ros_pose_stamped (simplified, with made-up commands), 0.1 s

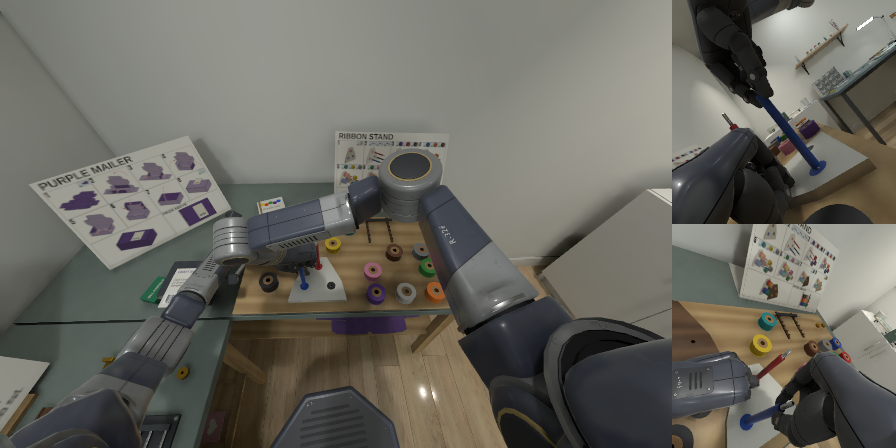R 442 34 138, 1 0 -100, 54 -84 1, 0, tips 13 36 124, 16 57 126, 7 45 63, -10 43 56, -22 42 51. L 484 25 29, -17 -63 -76, 20 73 -65, 0, tips 21 -44 80, 17 -47 124, 6 -44 75, -10 -40 66, -23 -38 59. Base. Camera 109 -10 641, 67 -10 -73, -15 -99 0
right_pose: {position: {x: 0.4421, y: 0.0337, z: 0.1383}, orientation: {x: 0.959, y: 0.283, z: 0.003, w: 0.002}}
right_gripper: {position: 0.0004}
right_thumb: {thumb_x: 0.0132, thumb_y: 0.0355, thumb_z: 0.1240}
right_index: {index_x: 0.0159, index_y: 0.0565, index_z: 0.1257}
right_middle: {middle_x: 0.0065, middle_y: 0.0454, middle_z: 0.0627}
right_ring: {ring_x: -0.0103, ring_y: 0.0428, ring_z: 0.0557}
right_little: {little_x: -0.0220, little_y: 0.0420, little_z: 0.0508}
left_pose: {position: {x: 0.4837, y: 0.0251, z: 0.0289}, orientation: {x: -0.126, y: -0.929, z: 0.344, w: 0.044}}
left_gripper: {position: 0.0000}
left_thumb: {thumb_x: 0.0213, thumb_y: -0.0442, thumb_z: 0.0802}
left_index: {index_x: 0.0173, index_y: -0.0473, index_z: 0.1244}
left_middle: {middle_x: 0.0059, middle_y: -0.0436, middle_z: 0.0748}
left_ring: {ring_x: -0.0098, ring_y: -0.0403, ring_z: 0.0660}
left_little: {little_x: -0.0227, little_y: -0.0385, little_z: 0.0594}
base: {forward: 0.0000, left: 0.0000, turn_left: 0.000}

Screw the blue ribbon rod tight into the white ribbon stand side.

right_pose: {position: {x: 0.4426, y: 0.0336, z: 0.1385}, orientation: {x: 0.959, y: 0.282, z: 0.001, w: 0.003}}
right_gripper: {position: 0.0000}
right_thumb: {thumb_x: 0.0188, thumb_y: 0.0525, thumb_z: 0.1180}
right_index: {index_x: 0.0188, index_y: 0.0389, index_z: 0.1183}
right_middle: {middle_x: 0.0065, middle_y: 0.0454, middle_z: 0.0628}
right_ring: {ring_x: -0.0101, ring_y: 0.0422, ring_z: 0.0560}
right_little: {little_x: -0.0216, little_y: 0.0420, little_z: 0.0507}
left_pose: {position: {x: 0.4832, y: 0.0241, z: 0.0179}, orientation: {x: -0.124, y: -0.932, z: 0.337, w: 0.045}}
left_thumb: {thumb_x: 0.0210, thumb_y: -0.0439, thumb_z: 0.0798}
left_index: {index_x: 0.0183, index_y: -0.0370, index_z: 0.1203}
left_middle: {middle_x: 0.0059, middle_y: -0.0436, middle_z: 0.0747}
left_ring: {ring_x: -0.0102, ring_y: -0.0405, ring_z: 0.0656}
left_little: {little_x: -0.0227, little_y: -0.0385, little_z: 0.0593}
base: {forward: -0.0002, left: 0.0001, turn_left: 0.000}
